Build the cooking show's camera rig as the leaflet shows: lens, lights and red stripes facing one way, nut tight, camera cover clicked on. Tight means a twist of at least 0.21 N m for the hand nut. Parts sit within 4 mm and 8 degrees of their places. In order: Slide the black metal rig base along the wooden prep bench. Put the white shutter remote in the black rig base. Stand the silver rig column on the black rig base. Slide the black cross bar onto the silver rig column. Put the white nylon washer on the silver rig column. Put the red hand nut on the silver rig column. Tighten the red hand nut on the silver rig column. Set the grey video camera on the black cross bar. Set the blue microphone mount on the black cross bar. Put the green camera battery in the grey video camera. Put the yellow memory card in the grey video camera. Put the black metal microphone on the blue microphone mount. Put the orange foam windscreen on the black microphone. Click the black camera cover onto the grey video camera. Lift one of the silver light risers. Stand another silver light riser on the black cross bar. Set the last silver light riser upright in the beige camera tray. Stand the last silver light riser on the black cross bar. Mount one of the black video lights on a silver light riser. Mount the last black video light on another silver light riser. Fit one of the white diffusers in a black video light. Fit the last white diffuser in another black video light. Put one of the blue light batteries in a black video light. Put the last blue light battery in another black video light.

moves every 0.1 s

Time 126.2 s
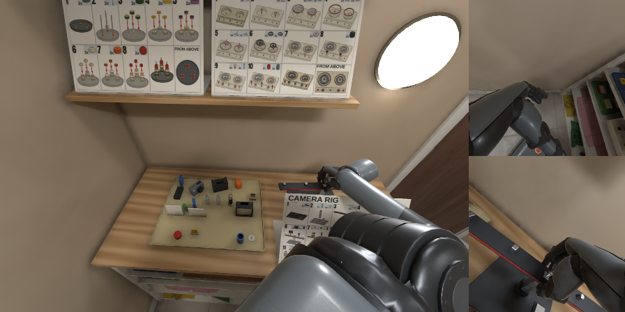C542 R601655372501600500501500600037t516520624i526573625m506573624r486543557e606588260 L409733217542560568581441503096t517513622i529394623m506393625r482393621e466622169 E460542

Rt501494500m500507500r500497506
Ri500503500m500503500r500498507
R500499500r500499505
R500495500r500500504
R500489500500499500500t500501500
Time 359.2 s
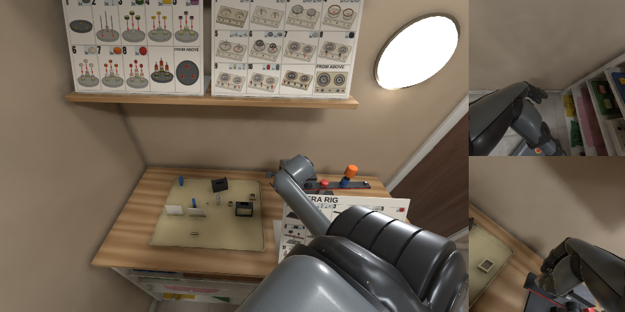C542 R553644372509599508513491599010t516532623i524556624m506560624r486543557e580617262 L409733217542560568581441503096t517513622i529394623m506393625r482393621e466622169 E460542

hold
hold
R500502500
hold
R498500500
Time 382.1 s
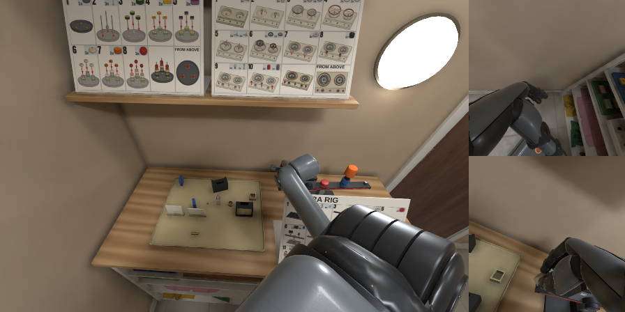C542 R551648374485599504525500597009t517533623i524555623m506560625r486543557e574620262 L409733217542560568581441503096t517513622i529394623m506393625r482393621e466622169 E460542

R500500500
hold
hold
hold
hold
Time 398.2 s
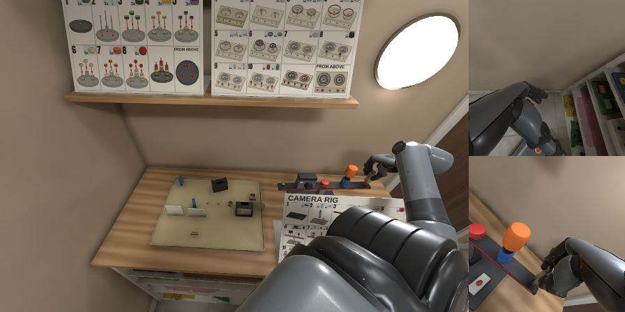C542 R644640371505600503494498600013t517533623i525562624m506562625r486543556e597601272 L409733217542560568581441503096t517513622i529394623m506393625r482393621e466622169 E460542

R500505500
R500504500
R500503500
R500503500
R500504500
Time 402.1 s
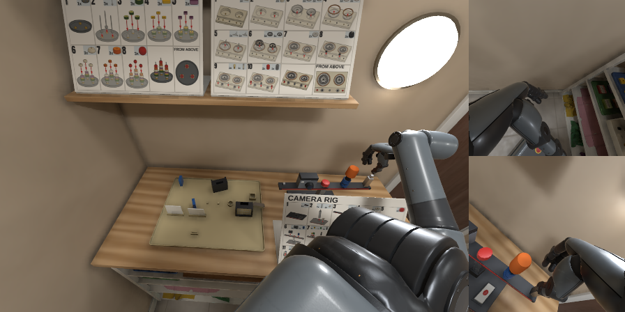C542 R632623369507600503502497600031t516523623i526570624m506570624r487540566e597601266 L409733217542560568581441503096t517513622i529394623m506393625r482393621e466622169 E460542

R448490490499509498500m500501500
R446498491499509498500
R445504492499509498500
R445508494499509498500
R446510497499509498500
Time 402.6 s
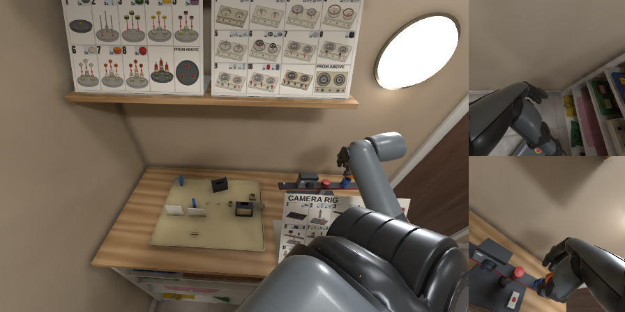C542 R603623365513599500519498598033t516522623i526571624m506571625r487540566e589610259 L409733217542560568581441503096t517513622i529394623m506393625r482393621e466622169 E460542

R446512499499509498500
R447513501498509498500
R447513504498509498500
R447514507498509498500
R447514510498509498500
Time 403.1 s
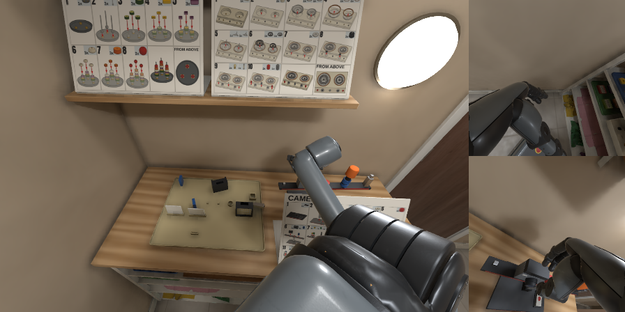C542 R576630367516599495535499594033t516522623i526571624m506571625r487540566e579617265 L409733217542560568581441503096t517513622i529394623m506393625r482393621e466622169 E460542

R449515512498509498500
R451519513498508498500
R454525513499507498500
R457530514499507498500
R460534514498507499500e475505521
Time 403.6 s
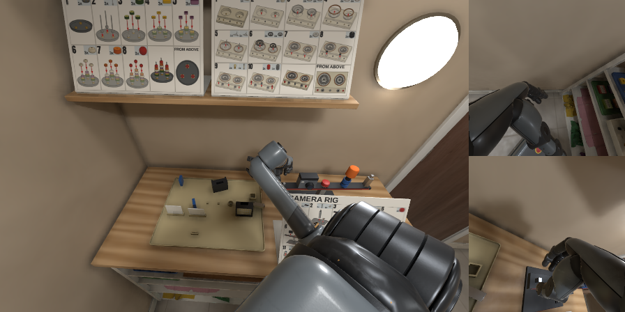C542 R548644375520597489550499586033t516522623i526571624m506571625r487540566e565623279 L409733217542560568581441503096t517513622i529394623m506393625r482393621e466622169 E460542

R461536514499506499500
R464538513499506499500
R468540512499505499500
R474538510499504499500
R480532507500503500500
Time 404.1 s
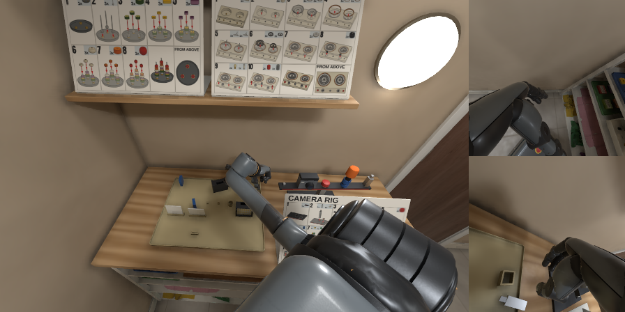C542 R532663381521597485558500581033t516522623i526571624m506571625r487540566e551624288 L409733217542560568581441503096t517513622i529394623m506393625r482393621e466622169 E460542

R485524505500502500500
R491515503
R495508502500501500500
R497504501
hold
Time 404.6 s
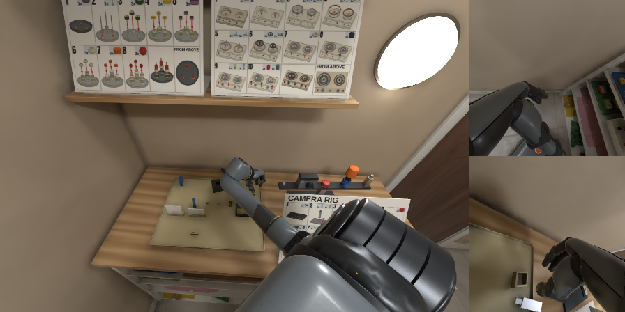C542 R527670382521596484560500580033t516522623i526571624m506571625r487540566e546624291 L409733217542560568581441503096t517513622i529394623m506393625r482393621e466622169 E460542

R500501500
hold
hold
hold
hold
R502500496501498501500t501502500m500499500
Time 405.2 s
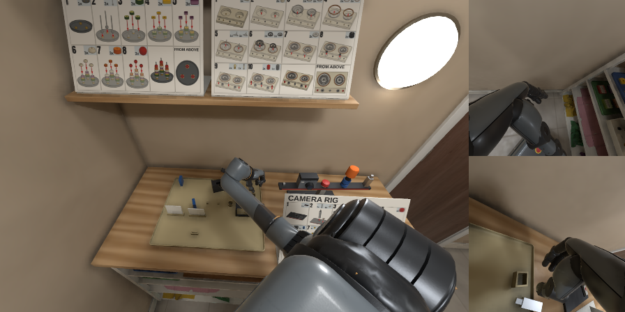C542 R527671382521597485560500580033t516522623i526571624m506571625r487540566e546624291 L409733217542560568581441503096t517513622i529394623m506393625r482393621e466622169 E460542

R504499492503496503500t501506499i500498500m500497499r500500499
R506498488505494504500t500501500i500501500m500499500r500500501
R508497484506492505500t500504500i500498500m500498500r500500499
R508497480506490507500t500499500i500499500m500500501r500500501e530501468
R508498478506489508500t500502500m500499500
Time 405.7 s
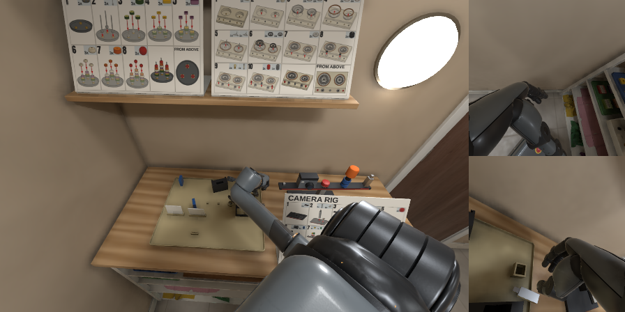C542 R530670376514599495549497587027t517526623i526569624m506569625r487540566e557626278 L409733217542560568581441503096t517513622i529394623m506393625r482393621e466622169 E460542

R507504480506490506500t500498500
R504512483504493505500
R502514490502496503500
R501512496
R500508500
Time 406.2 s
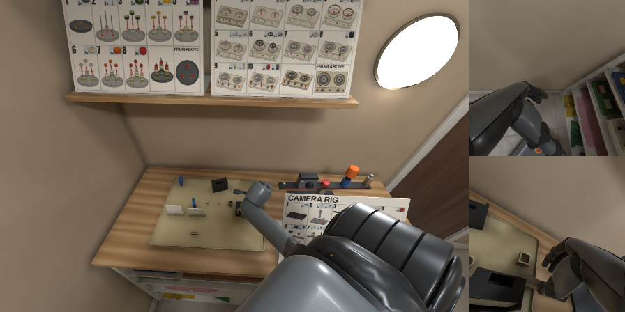C542 R532675369507600503539495592028t517524623i526569624m506569625r487540567e565624266 L409733217542560568581441503096t517513622i529394623m506393625r482393621e466622169 E460542

R500504500
R500502500
hold
hold
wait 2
R500501500
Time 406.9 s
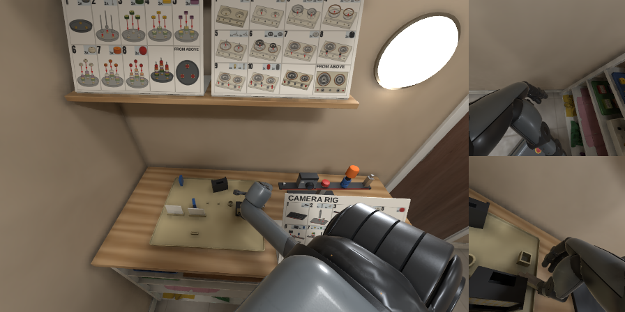C542 R532676368507600503539495592028t517524623i526569624m506569625r487540567e564624266 L409733217542560568581441503096t517513622i529394623m506393625r482393621e466622169 E460542

R501503500
R500505500500499501500
R500505500
R501505500
R500506500
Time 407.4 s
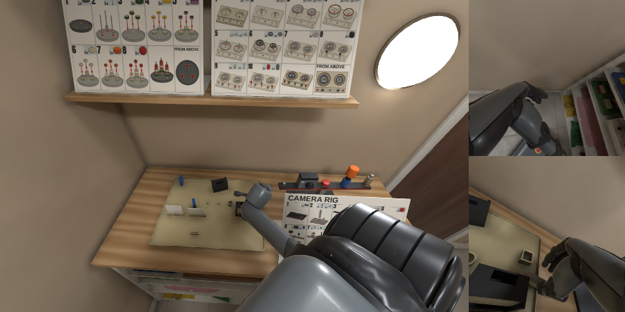C542 R532678369506600503539495592028t517524623i526569624m506569625r487540567e565624266 L409733217542560568581441503096t517513622i529394623m506393625r482393621e466622169 E460542

R500506500
R500505500
R500505500
R500506499
R500506499
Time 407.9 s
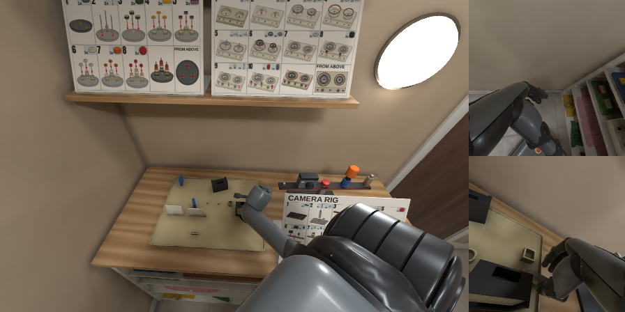C542 R532682368506600503539495592028t517524623i526569624m506569625r487540567e564624266 L409733217542560568581441503096t517513622i529394623m506393625r482393621e466622169 E460542

R500506500
R499505501
R500505500
R500506500
R500506500
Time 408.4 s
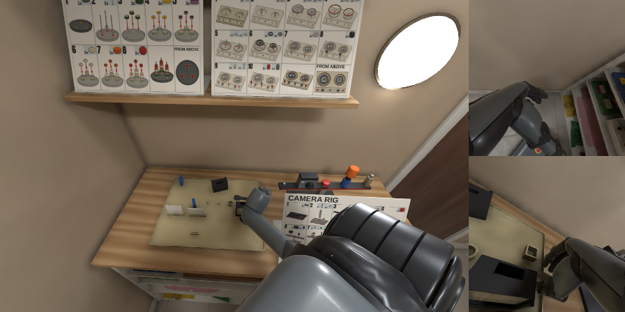C542 R532685368506600503539495592028t517524623i526569624m506569625r487540567e563625266 L409733217542560568581441503096t517513622i529394623m506393625r482393621e466622169 E460542

R500505500
R500505500
R500505500
R499503500
hold
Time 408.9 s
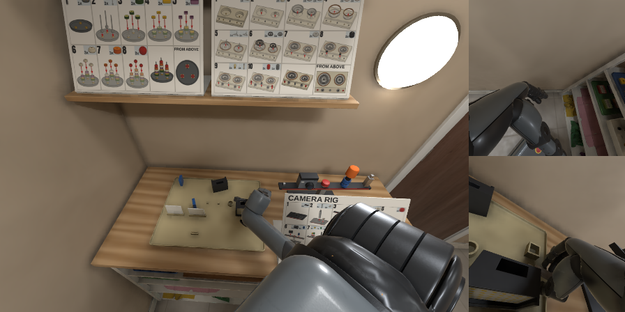C542 R532687368506600503539495592028t517524623i526569624m506569625r487540567e563625266 L409733217542560568581441503096t517513622i529394623m506393625r482393621e466622169 E460542

hold
Rm500499500
Rt500504500i500496500m500495500
hold
Rt500504500i500496500m500495500
Rt500504500i500496500m500495500
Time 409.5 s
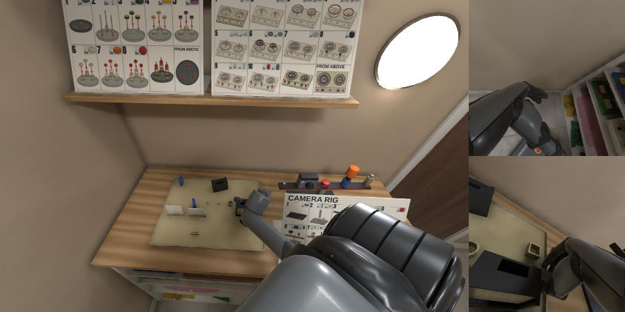C542 R532687369506600503539495592020t517528623i525565624m506563625r487540567e563625266 L409733217542560568581441503096t517513622i529394623m506393625r482393621e466622169 E460542

Ri500496500m500495500
Rt500503500i500496500m500495500
Rt500499500i500496500m500500499
Rt500501500i500499500m500499499
Rt500507498i500498499m500497498r500500499
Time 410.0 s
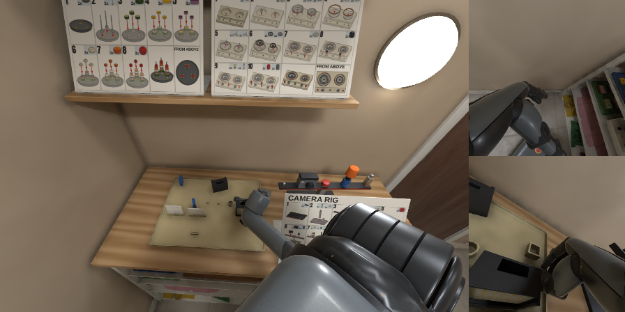C542 R532687369506600503539495592017t517528624i525561625m506561624r487540567e563625266 L409733217542560568581441503096t517513622i529394623m506393625r482393621e466622169 E460542

Rt501513497i500497499m500494498r500500497
Rt501514496i500495498m500493498
Rr500500497
Ri500494498m500493497r500500497
Rr500500497
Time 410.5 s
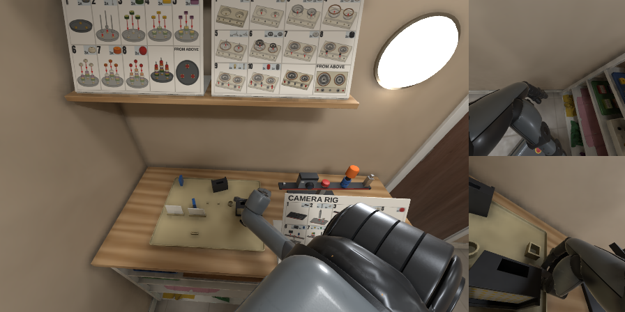C542 R532687369506600503539495592014t517531623i525561624m506560625r487540562e563625266 L409733217542560568581441503096t517513622i529394623m506393625r482393621e466622169 E460542

Rr500500497
hold
Rr500500497
R500498500
R500495500
R501493500r500501498
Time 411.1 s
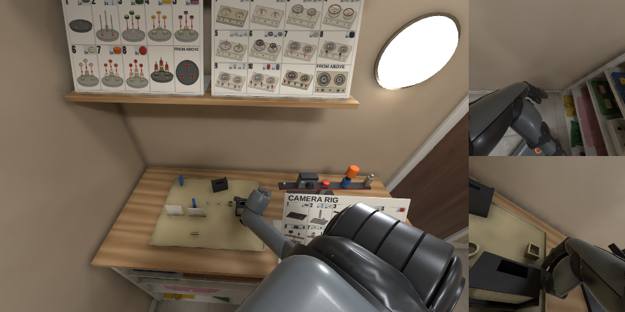C542 R532686368506600503539495592014t517531623i525561624m506560624r487540558e563625266 L409733217542560568581441503096t517513622i529394623m506393625r482393621e466622169 E460542

R501491500
R500491500
R500493500r500502499
R500495500
Re503498502
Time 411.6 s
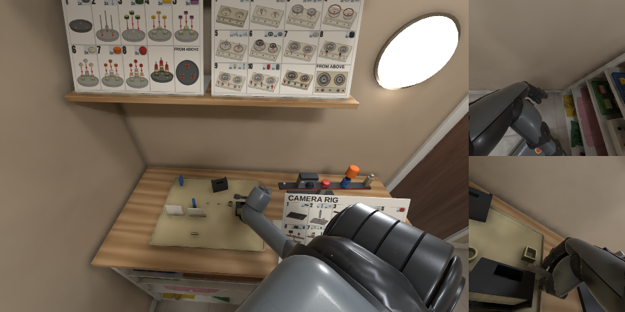C542 R532682369506600503539495592014t517531623i525561624m506560624r486543556e563625266 L409733217542560568581441503096t517513622i529394623m506393625r482393621e466622169 E460542

hold
hold
hold
R500493500
R500485500
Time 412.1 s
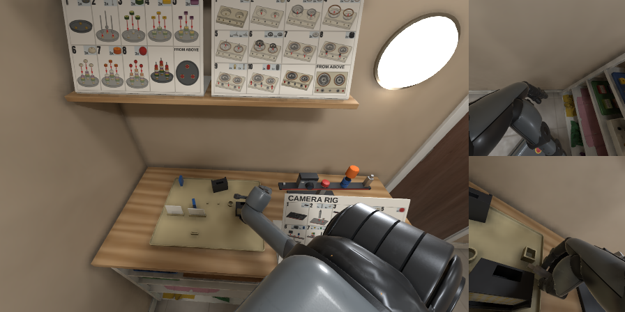C542 R532682368506600503539495592014t517531623i525561624m506560624r486543556e564624266 L409733217542560568581441503096t517513622i529394623m506393625r482393621e466623169 E460542

R498476501
R493472502500500501500
R477476502501499503500
R462485500501499505500
R454492495501499507500
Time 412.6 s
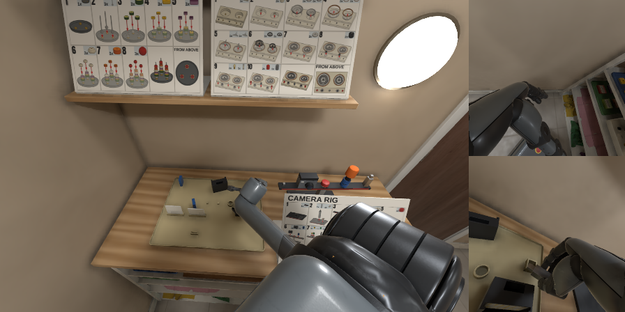C542 R522670369501600504538496592014t517531623i525561624m506560624r486543556e560625268 L409733217542560568581441503096t517513622i529394623m506393625r482393621e465623169 E460542

R451497490501499508500e490503505
R452501487502499508500e497501507
R455504484502498508500e493502504
R458511481501498508500e496501503
R462518477501499507500e498500499
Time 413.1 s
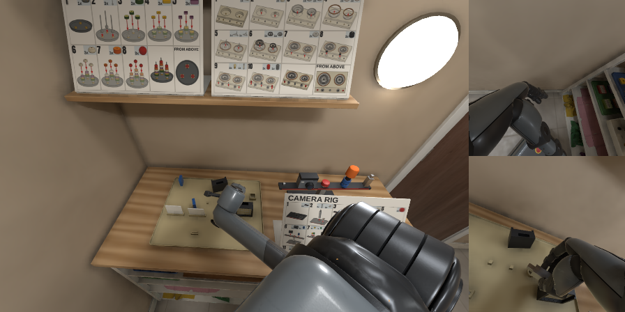C542 R496671362487599507536498593014t517531623i525561624m506560624r486543556e556627270 L409733217542560568581441503096t517513622i529394623m506393625r482393621e466622169 E460542

R475523471501499506500
R489524466501499505500e510498482
R497523468500499504500e514497484
R501519475500499503500e510497486
R501514484e508497492
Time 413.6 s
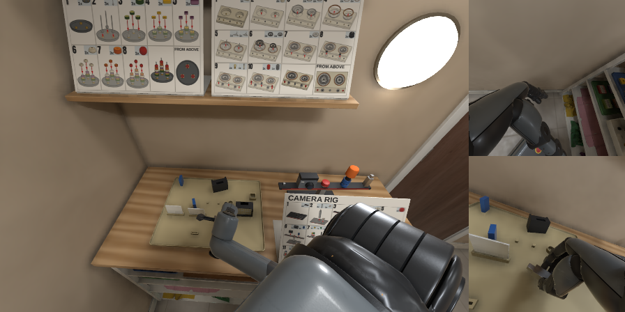C542 R489683346479597508535499594014t517531623i525561624m506560624r486543556e560626262 L409733217542560568581441503096t517513622i529394623m506393625r482393621e466622169 E460542

R500510491500500501500e507497500
R500506496
R501503498
hold
R500500499
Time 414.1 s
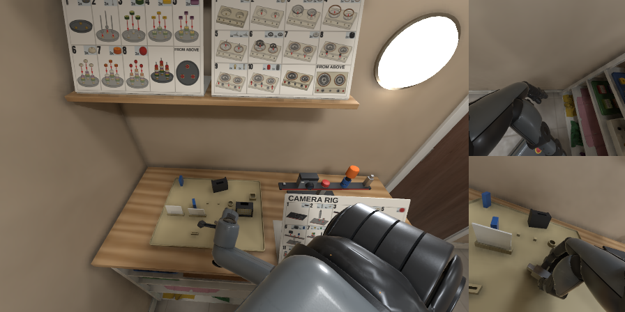C542 R489687343478597509535500594013t517531623i525561624m506560624r486543556e562625262 L409733217542560568581441503096t517513622i529394623m506393625r482393621e466623169 E460542

hold
hold
hold
R500501501
R501503501
R501504501500500501500
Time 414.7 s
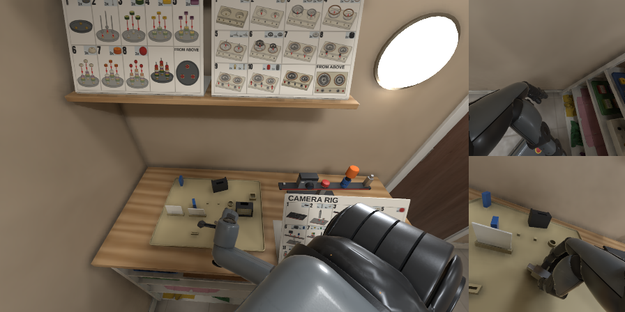C542 R489687344478597508534500594013t517531623i525561624m506560624r486543556e562625262 L409733217542560568581441503096t517513622i529394623m506393625r482393621e466623169 E460542

R500504501
R500503500
R500503500
R500503500
R500502500
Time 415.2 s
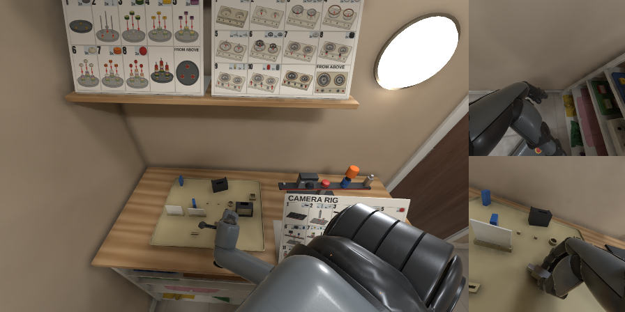C542 R489689344477597508534500594013t517531623i525561624m506560624r486543556e561625262 L409733217542560568581441503096t517513622i529394623m506393625r482393621e466623169 E460542

R500502500
R500502500
R500500500
hold
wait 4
Rt501511497
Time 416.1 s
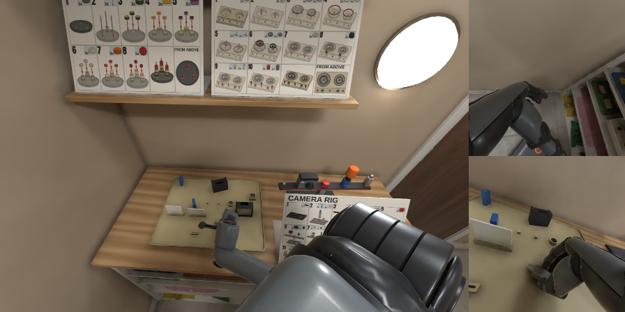C542 R489690344477597508534500594014t517530623i525562624m506560624r486543556e561625262 L409733217542560568581441503096t517513622i529394623m506393625r482393621e466623169 E460542

Rt500505499i500498499m500497499
Rt500499500i500501500m500501500
Rt500499500
Rt500498500i500502500m500502500
Rt500498500i500502500m500502500
Rt500496500i500504500m500504500
Rt500495500i501506500m500509500r500498504
Rm500510500r500497506
Rt500498500m500509500r500498507
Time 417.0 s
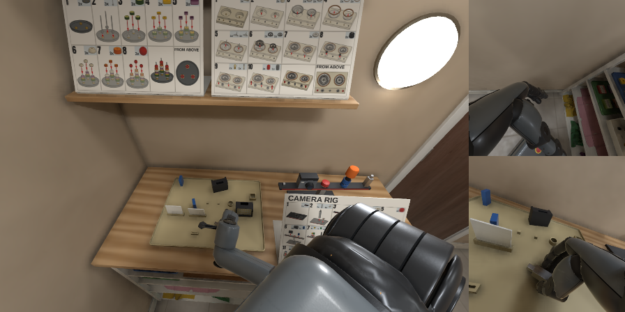C542 R489690344477597508534500594028t517524623i525569624m506569624r487541559e561625262 L409733217542560568581441503096t517513622i529394623m506393625r482393621e466623169 E460542

Rm500506500r500499506
R500495500r500500505
R500488500
R497481503499500498500m500497500
R492476507498500495500m500496500
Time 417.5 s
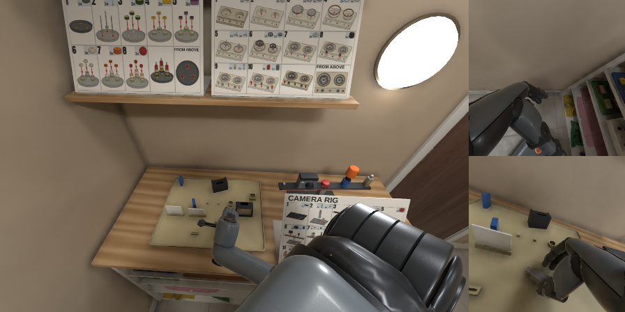C542 R489686344477597508535500594033t517523623i526570624m506575624r487540566e561625262 L409733217542560568581441503096t517513622i529394623m506393625r482393621e466623169 E460542

R488482510497501491500
R487492510495501486500e475506527
R492498504494501484500e480503531
R500500498494501484500e485501524
R503501495494502484500
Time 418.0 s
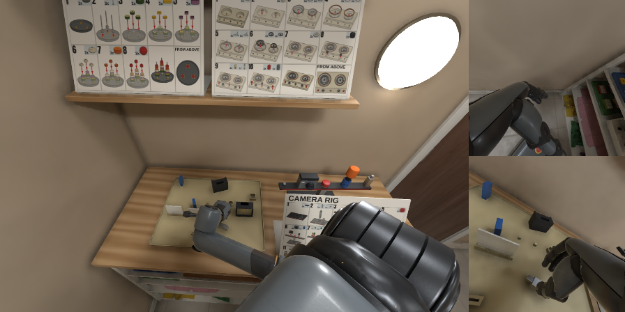C542 R485680347499600500536500593031t517523623i526570624m506571624r487540566e551627274 L409733217542560568581441503096t517513622i529394623m506393625r482393621e466622169 E460542

R501500496493502483500
R497500498493501484500
R494501500494501485500
R494501501494501486500
R495501501495501488500
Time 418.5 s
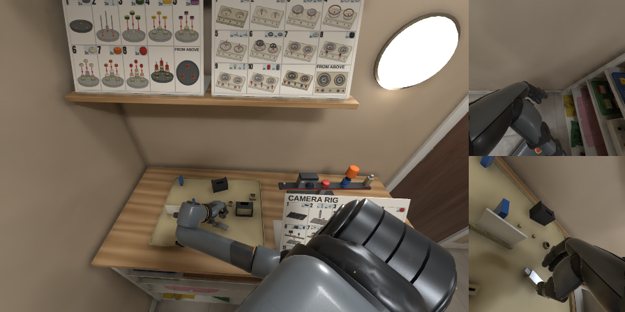C542 R485680346528595488539500592031t517523623i526570624m506571624r487540566e538627282 L409733217542560568581441503096t517513622i529394623m506393625r482393621e466622169 E460542

R496501501496501492500
R498500500498501495500
R499500500
R499500500500500499500
hold
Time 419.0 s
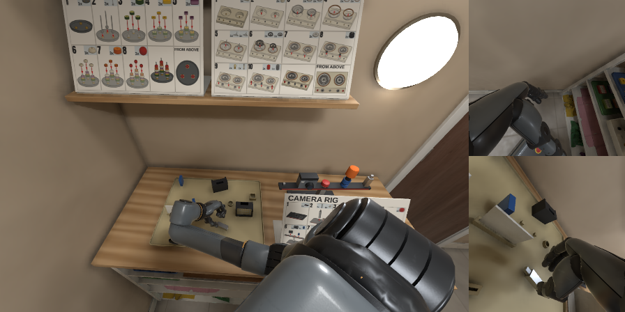C542 R484680346539590483541499591031t517523623i526570624m506571624r487540566e532626285 L409733217542560568581441503096t517513622i529394623m506393625r482393621e466622169 E460542

hold
hold
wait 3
R500504500
R500510500499501500500
R500516500
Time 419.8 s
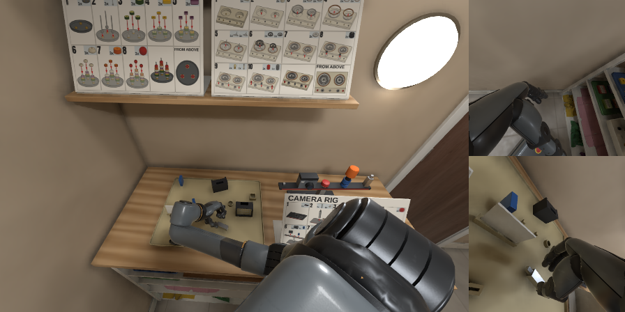C542 R484682346539590482541500591031t517523623i526570624m506571624r487540566e531626285 L409733217542560568581441503096t517513622i529394623m506393625r482393621e466622169 E460542

R499519501500501500500
R499516501
R500512500
hold
R500503499500500500500
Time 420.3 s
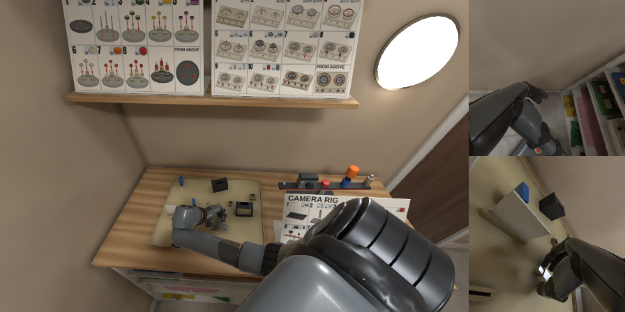C542 R484689346539590482542500591030t517523623i526569624m506571624r487540566e529626285 L409733217542560568581441503096t517513622i529394623m506393625r482393621e466622169 E460542

Rt500504500i500497500m500496500
hold
Rt500504500m500496500
Rt500504500i500497500m500496500
Ri500497500m500496500
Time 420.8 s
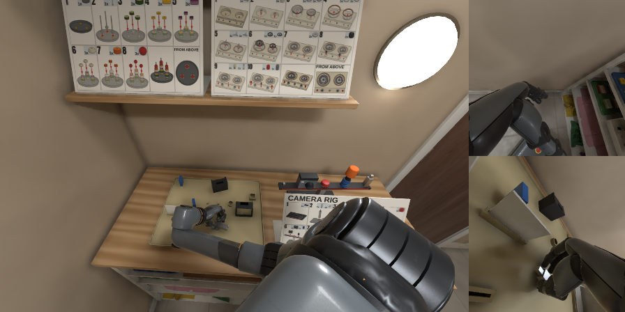C542 R484689346540590483542499591023t517528623i525568624m506566624r487540566e529626285 L409733217542560568581441503096t517513622i529394623m506393625r482393621e466623169 E460542

Rt500503500m500496500
Rt500504500i500496500m500496500
Rm500496500
Rt500499500i500496500m500501500
Ri500495500
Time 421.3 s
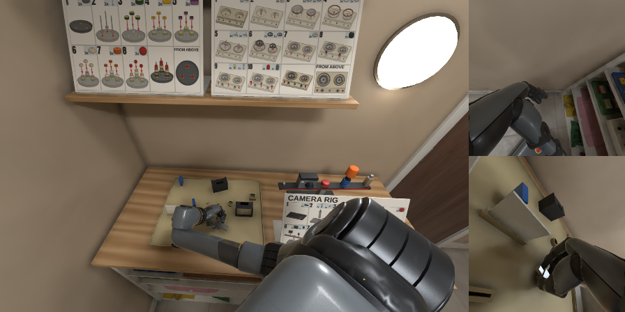C542 R484689346539590483542499591018t517531624i525567625m506562625r487540566e529626285 L409733217542560568581441502096t517513622i529394623m506393625r482393621e466623169 E460542

Ri500495500
Ri499494500
Ri499494500
Ri499493499
Ri499492499
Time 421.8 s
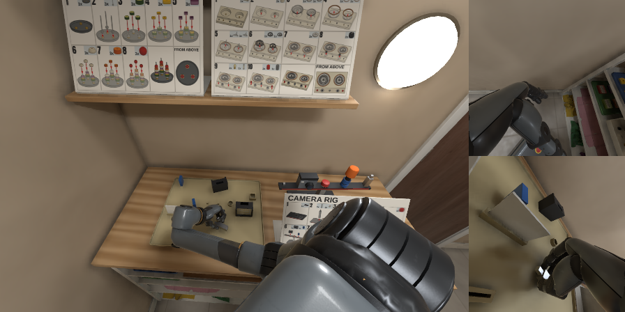C542 R484689347539590483542499591018t517529624i525562626m506564624r487540566e529626285 L409733217542560568581441503096t517513622i529394623m506393625r482393621e466623169 E460542

Ri500495499
Rt501506499m500498500
Rt501510498i500496498m500497499r500500497
Rt501513497i500494498m500496499
Rt501511497r500500497
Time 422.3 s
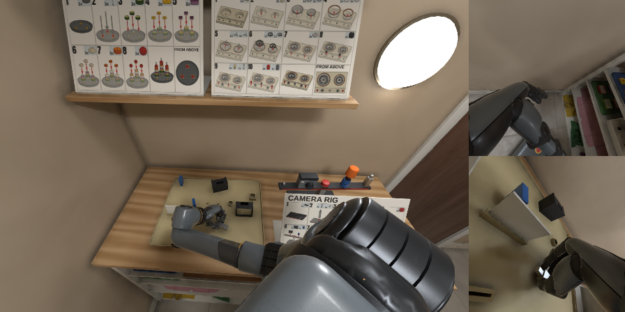C542 R484689346539590483542499591014t516531623i525561625m506562624r487540564e529626285 L409733217542560568581441502096t517513622i529394623m506393625r482393621e466623169 E460542

Ri499492498m500496499r500500497
Rr500500497
R501502499r500500497
R501500499m500496498r500500497
R501497499
